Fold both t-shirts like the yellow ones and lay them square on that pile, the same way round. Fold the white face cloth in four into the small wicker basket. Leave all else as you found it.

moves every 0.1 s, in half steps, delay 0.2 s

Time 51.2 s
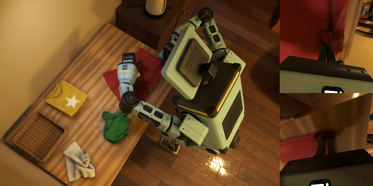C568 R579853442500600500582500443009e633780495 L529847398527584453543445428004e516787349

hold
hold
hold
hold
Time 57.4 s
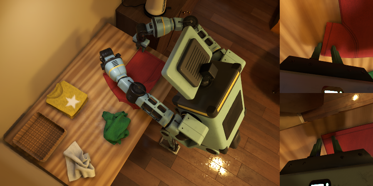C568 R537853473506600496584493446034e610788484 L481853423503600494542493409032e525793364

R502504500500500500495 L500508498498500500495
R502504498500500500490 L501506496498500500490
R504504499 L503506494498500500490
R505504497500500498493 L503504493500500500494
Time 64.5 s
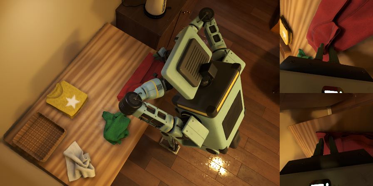C568 R562849457449579533567561457018e636782497 L536846385439579503579561496018e516770340

R523498488494500489500 L525498499500500488500
R523494486494500491500 L527496499500500490500
R521496486494500491500 L525496499498500487500
R516494489494500491500 L520494500498500487500
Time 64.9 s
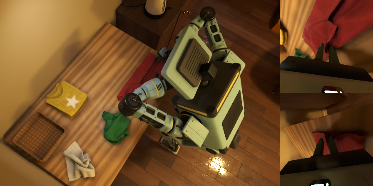C568 R566849455455584529571554454018e637780496 L541846385446584503584554495018e516770339

R512492492494500489504 L515492499500500488504
R509488496491500484500 L510488500499500482500
R505480497488500479506 L506480499499500475505e490494455
R503470496484500477500 L504470499499500471500e492492448
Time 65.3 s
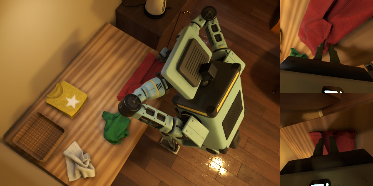C568 R570847452462589525575546452022e638778496 L545844385454589503589546495022e515770338

R503460496484500475504 L502460500499500471504e494492448
R502452498486502477500 L502454500497500473500
R500454500488500479500 L500456500499500475500
R500472500490500486500 L500472500499500485500
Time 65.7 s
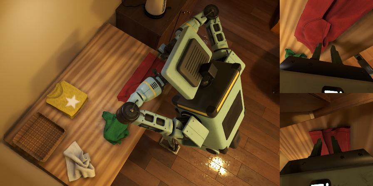C568 R570840452478596515581527448031e639774495 L546837385474596502596526495030e513769327

hold
hold
L500500500500498500500
R500500500
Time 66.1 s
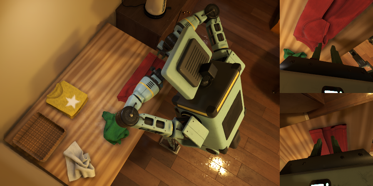C568 R570835452486599509583517446031e638771495 L546832385483598501598517494030e512768322

B500500498
B501502489
B502507473
B503512456
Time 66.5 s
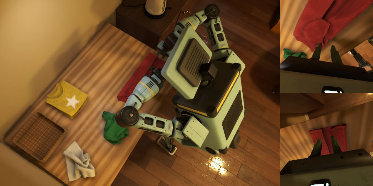C568 R571835452486599509582517446031e638771495 L546832385483598501598517495030e512768323

B504516442
B505517436
B506517436
B505516443
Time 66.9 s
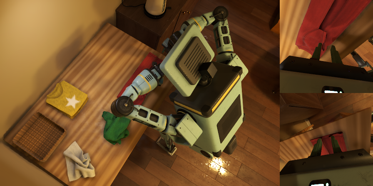C568 R581835458487599511574517435031e652771491 L547832395483598503597517481030e506768336

B503512455
B502508471
hold
hold
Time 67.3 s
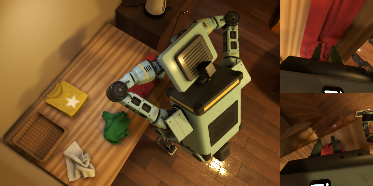C568 R593835462489599513563517424031e670771484 L550832406484598506592517466030e499768355

hold
hold
hold
R500500500500498500500
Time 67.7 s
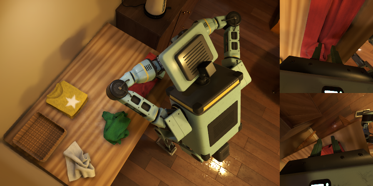C568 R594835463489599513562517423031e671771483 L550832406484598506592517465030e499768357

R498502498500492500500 L499500506500506498500
R497502495502486498500 L496500509498510498500
R495502493502482498500 L494500511498512498500
R495502493502480498500 L496500511498514498504
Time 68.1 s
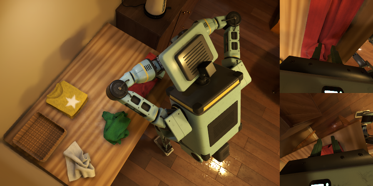C568 R593835462489599513565517426031e671772483 L550832407485599507591517462030e499769357

R497504495502480500500 L496500511498514498500
R497504495502482500500 L496500511498514498500
R497502493500482498500 L495500513498512498497
R495502493500480498500 L495500513498512498500
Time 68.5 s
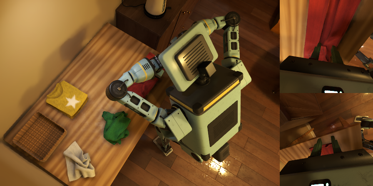C568 R593836461488598513575518436031e670772483 L549832409487599506587514453034e498770357

R495504493502480498500 L496502511499512496500
R497504493502482500504 L496500511499512496500
R497502493502482500500 L496500511498514498500
R497502495502482498497 L498500512498514498500
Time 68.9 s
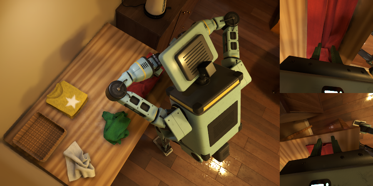C568 R592837460487598513584518448033e669773483 L548832412490599506583512445031e497772357

R495504495502480498500e494496499 L496500511498512498500
R495504493502480498500 L496500511498512498505
R497502493502482498500 L496500511498514498500
R497502495500482500500 L496502511498514498497
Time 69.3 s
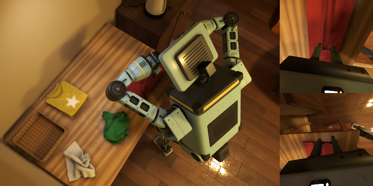C568 R591837459486598512590518461032e669773483 L547832415493600506577509437031e497773358

R497502495500482500500 L496502511500512498500
R497504493502482498504 L496500511500512498500
R495502493502480498500 L496498511499512496500
R495502493502480498500 L496500511499514496500
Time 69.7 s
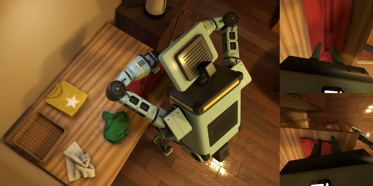C568 R590838457485598511595517474032e668773483 L546832417495600506571508430033e497775359

R497502495502482500500 L496500511498514498500
R497504493502482500500 L496500511498512498504
R497504493502482498500 L496500511498512498500e502496502
R495502493502480498500 L496502511498514498500
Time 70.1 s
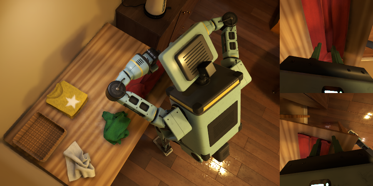C568 R589838456484598511598517488036e667774483 L545832420498600505563505423033e497776359

R495502495500480498503 L496500511498514498497
R497504493500482500500e496496497 L496500511498512498500
R497504493502482500496 L496500511498512498500
R497502493502482498500 L496500509498512498500
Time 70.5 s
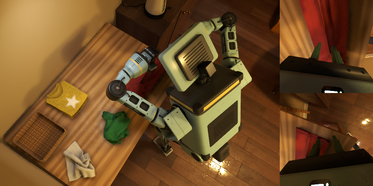C568 R588839455484598510599516503039e666775484 L544832422500600504555503417034e497776360

R497502495502482498500 L496500511498514498500
R497502495502480498500 L494500511498514498500
R497502493502480498500 L496500511499512496500
R495504493500482500500 L496500509499512496505
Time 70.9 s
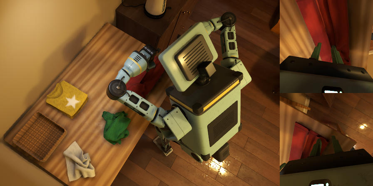C568 R588840453483598509597515517035e665774483 L543832425503600502547501412034e498778361

R495504493500482500500 L496500509498512498500
R497502495502482498500 L496500511498512498497
R497502493502482498500 L496500511500514498500
R495502493502482500500 L496500511500514498500
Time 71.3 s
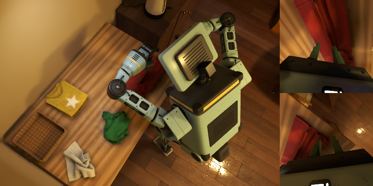C568 R587840452483598508594514531035e664775484 L543832427505600501539499408039e498779363

R495502493502480500500 L496500511498512498500
R497504493502480498504 L496502511498512498500
R497504493502482498500 L494502511498514498500
R497504495502482498500 L494500511498514498500
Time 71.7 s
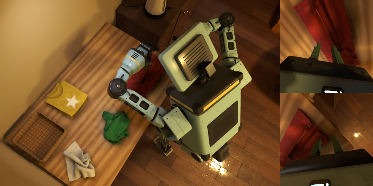C568 R586841450482598507589513544035e663776484 L542832429507600499529497404036e499780364

R497502495500482498500 L496500511498512498500
R497502493500480498500e496496499 L498500512498512498500
R497504493502480500500 L496500509499512496500
R497504493502482500503 L494500509499514496504
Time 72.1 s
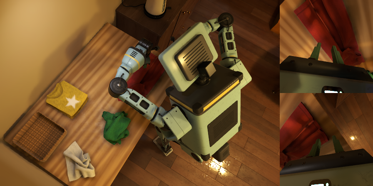C568 R585841449483598505582511556039e662776484 L541832432509600497519496402036e499782366

R497504493502482498500 L494500511498514498500
R495502493502482498495 L496500511498512498497
R497502493502480498500 L496500511498512498500
R497502495502480498500 L496500511498512498500e506496509
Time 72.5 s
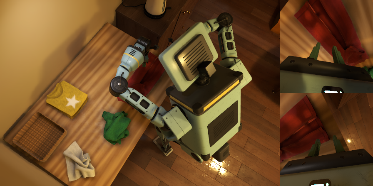C568 R585842448483598505573510568042e661776484 L540832434511599495509494401039e500783368

R497502495502482498500 L496500511498514498500
R497504493500482500500 L496500509498514498500
R497504493500482500500 L496500509498512498500
R497502493502482498500 L496500509500512498504
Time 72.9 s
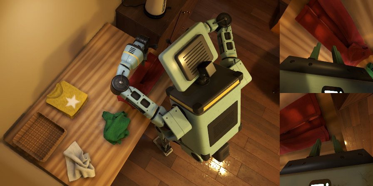C568 R584843447483598504563508577037e659777483 L539832437512599493499493400037e502783371

R499500496502488498504 L497500507500508498500
L498500502500502500497
R500500500500500500497 L500500500500500500500
hold
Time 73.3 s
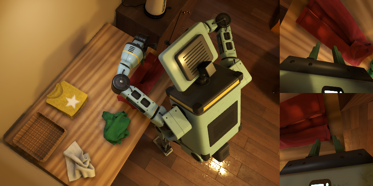C568 R583843446483599503554507584041e658777483 L538832438513599491492492401041e503783372

hold
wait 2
R500500500498500500500 L519508526500508500500
R498502500 L541514551500518502500
R498502502498500500500 L550518560498522502500
